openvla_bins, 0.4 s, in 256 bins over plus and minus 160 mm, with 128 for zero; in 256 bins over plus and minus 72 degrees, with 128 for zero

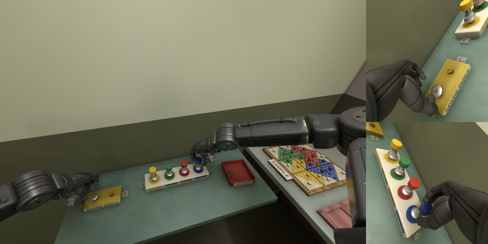R 68 164 606, 2 84 55, -72 -36 59, 33, tips 12 17 104, 20 63 106, 6 62 105, -8 34 54, -18 34 47. L -330 253 521, 0 83 56, -14 56 -82, 23, tips 13 -14 90, 14 -64 92, 5 -37 62, -8 -34 55, -18 -33 50. Base. Camera 1320, 0 -83 -56

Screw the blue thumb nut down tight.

128 128 128 128 68 87 103 128 128 128 128 127 128 128 128 128 128 128 129 128 128 130 128 128 128 128 128 128 75 128 128 128 128 128 128 128 128 128 128 128 128 128 128 128 128 128 128
